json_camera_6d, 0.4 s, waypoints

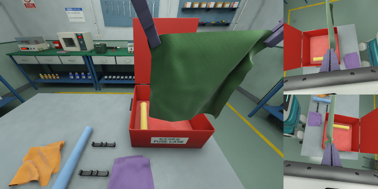R 312 -132 229, -44 66 61, 5 -66 75, 2. L 30 -132 231, 47 65 60, 4 66 -75, 2. Base. Head 0 36. Camera 1317, 0 -81 -59
{"right": {"position": [0.312, -0.132, 0.229], "rotation": [-0.898, -0.359, -0.253, 0.054, -0.661, 0.748], "gripper": 0.002}, "left": {"position": [0.030, -0.132, 0.231], "rotation": [0.884, -0.373, -0.282, 0.041, 0.662, -0.748], "gripper": 0.002}, "base": [0.000, 0.000, 0.000], "head": [0.001, 0.630]}

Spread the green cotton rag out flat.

{"right": {"position": [0.313, -0.132, 0.228], "rotation": [-0.898, -0.360, -0.252, 0.055, -0.661, 0.748], "gripper": 0.000}, "left": {"position": [0.030, -0.132, 0.230], "rotation": [0.884, -0.373, -0.283, 0.040, 0.663, -0.748], "gripper": 0.000}, "base": [-0.059, 0.000, 0.000], "head": [0.001, 0.632]}
